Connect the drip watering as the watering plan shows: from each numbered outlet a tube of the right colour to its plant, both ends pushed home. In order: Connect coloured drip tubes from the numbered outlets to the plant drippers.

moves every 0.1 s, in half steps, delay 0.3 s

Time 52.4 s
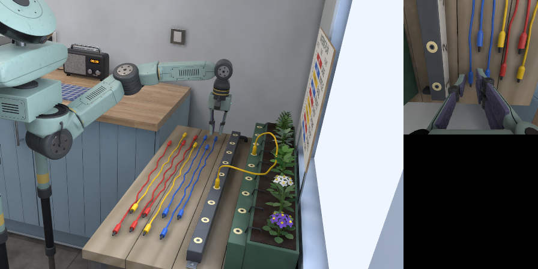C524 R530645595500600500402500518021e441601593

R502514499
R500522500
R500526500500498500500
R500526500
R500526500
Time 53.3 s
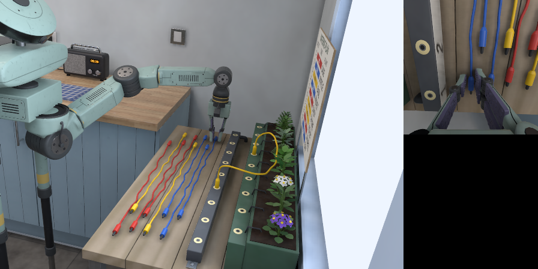C524 R530653595500600500402500517018e440604595

hold
hold
hold
hold
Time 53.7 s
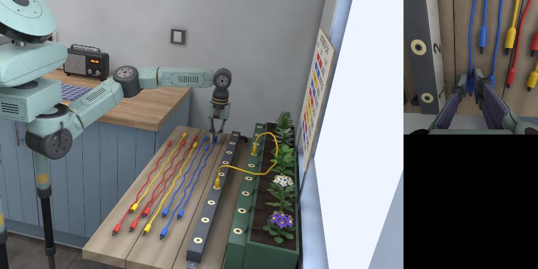C524 R530653595500600500402500517012e440604595

hold
hold
R502496499
R502486499494500496500
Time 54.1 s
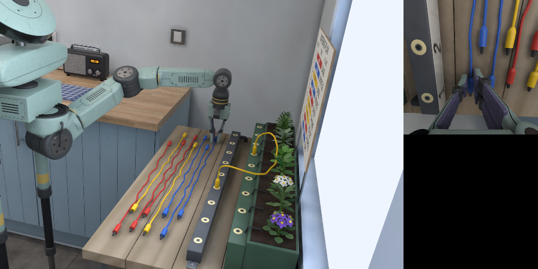C524 R530653595500600500402500517011e440604595

R506472494465498477500
R511462488436494458500
R514456485423490445500
R517452480422486439500
R518446477424482434500
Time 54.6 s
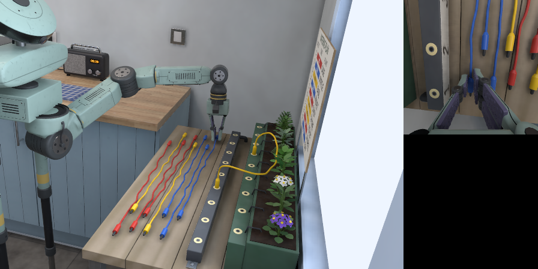C524 R531648593516596477403519513011e433608602

R518440477425476432500
R517436476427470435500
R519434475426466440500e435646514
R519430475423464443500
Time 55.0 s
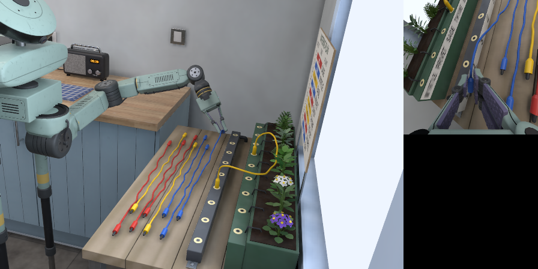C524 R535637588559554440423560479011e413632617

R517428476419464450500
R515432476414468462500
R515436474414476473500
R515440474420482488500
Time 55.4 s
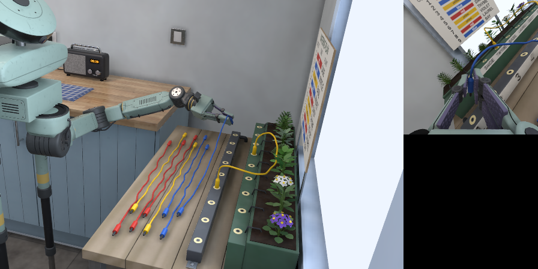C524 R539623583584491446460557428011e404661617

R517444474432486499500
R517448474448482508500e515392527
R517456476464474518500e512342530
R519464479478462524500
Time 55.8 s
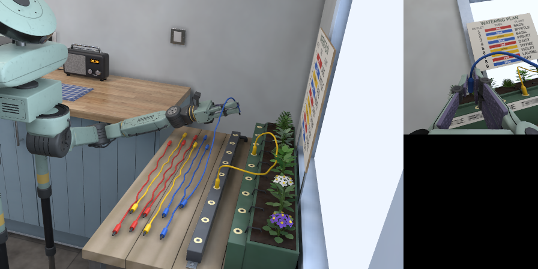C524 R543610578588459475477511403011e407667615

R521472481490454528500e541322489
R529476480501452535500e552324466
R539484485506456544500e556332446
R548492491506468551500e554370440
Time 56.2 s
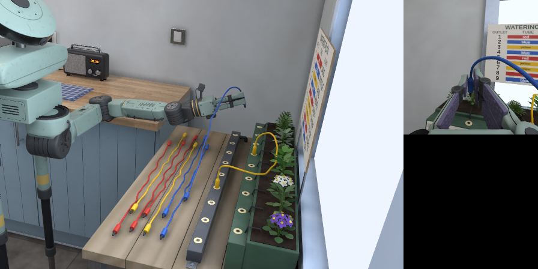C524 R547601573595470505503491400011e413633617

R554500493502484552500e551422450
R555506495494500552500e549466463
R553512496488510548500e546496475
R544526499490510528500e537516486
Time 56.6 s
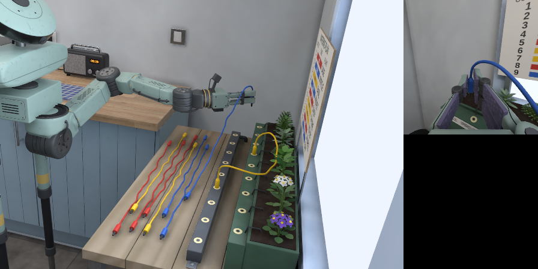C524 R557600571596503527527500404011e424607606

R534538502497506509500
R520552502
R507558502
R500560500
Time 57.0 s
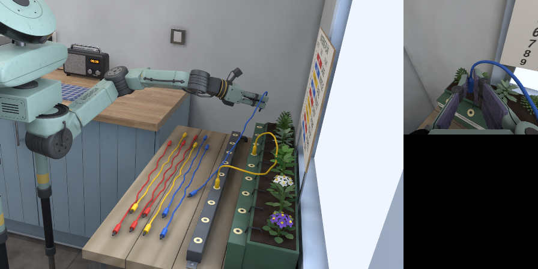C524 R566605571594526522523500403011e432608603

R500558500
R500546500
R500536500
R501520502
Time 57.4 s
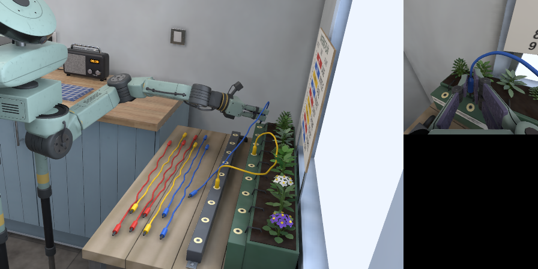C524 R567618571594525522522500403011e433616605

R500508500
hold
hold
hold
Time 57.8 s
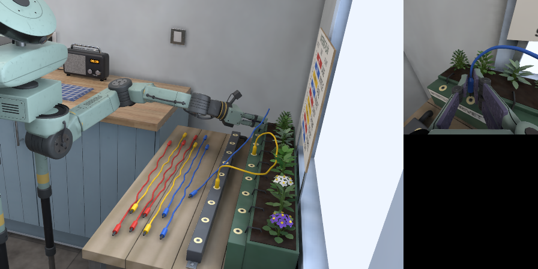C524 R567623571594526522522500403011e433619606

hold
hold
hold
hold
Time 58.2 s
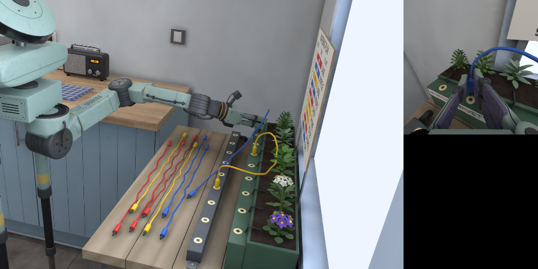C524 R567623571594526522522500403011e433619606

hold
hold
hold
hold
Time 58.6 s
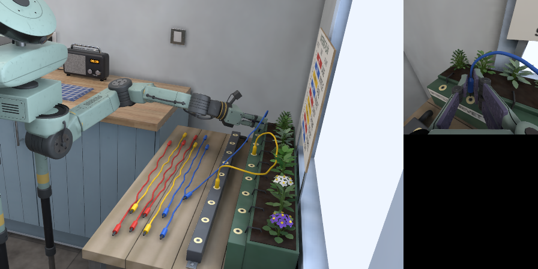C524 R567623571594526522522500403011e433619606

hold
R500506500
R497514499
R497516499
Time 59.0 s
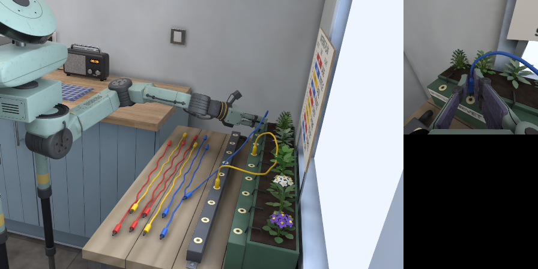C524 R567623571594526522522500403011e433619606

R500516500
R498514501
R493514498
R491516499
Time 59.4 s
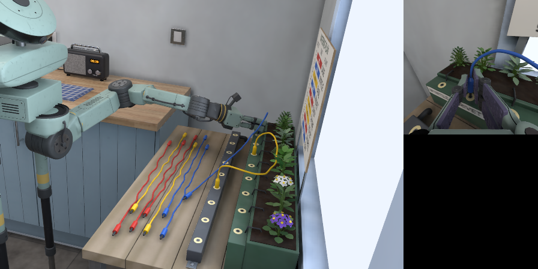C524 R567626571594526522522500403011e433621606

R491520499
R491522499499500503500
R494522500498500501500
R498526501498500501500
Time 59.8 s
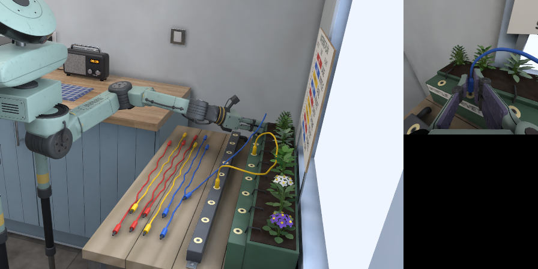C524 R566627571595524522522500402011e433623607

R498526501501500502500
R498526501
R501520502
hold
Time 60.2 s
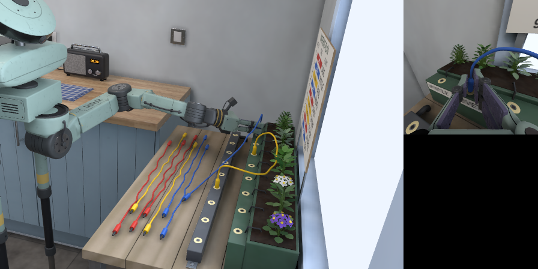C524 R565629571595521521522500402011e432626608

hold
R501512502
R501504502
R501502502
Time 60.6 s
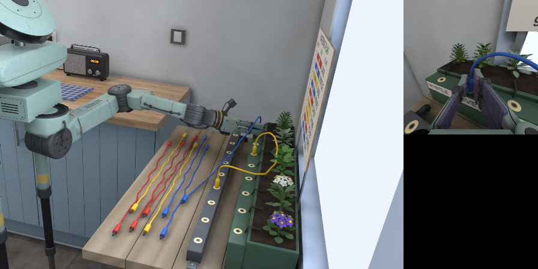C524 R565629571596520521522500402011e432626608

hold
hold
hold
hold
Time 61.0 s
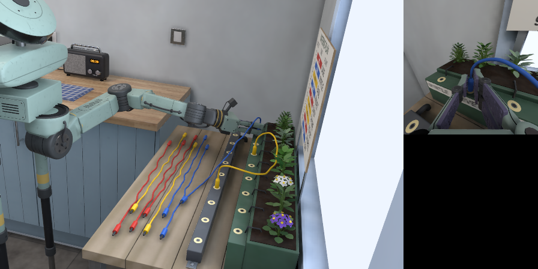C524 R565629571595522521522500402011e432625608

hold
hold
hold
R500502500500498500510
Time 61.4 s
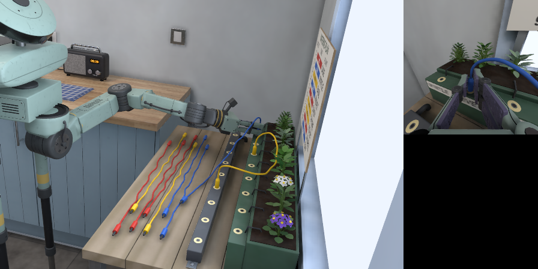C524 R565629571595522521522500402011e432625608

hold
R500500500
hold
R498498501
